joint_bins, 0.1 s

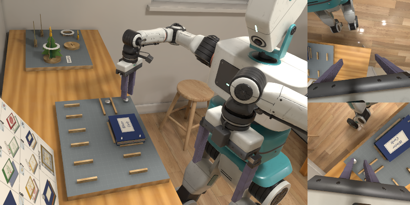R joints 121 112 -116 127 -97 99 -97, 260 -462 80, 0 1 -100, 91 42 1, 38. L joints 121 44 -97 108 -64 97 -116, 400 183 259, 0 0 -100, 0 100 0, 128. Torso joints 327. Base. Camera 872 478 792, -53 -65 -55, -82 56 12

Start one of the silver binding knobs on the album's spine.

122 130 134 126 129 127 119 76 128 128 128 128 128 128 128 255 127 128 128 128
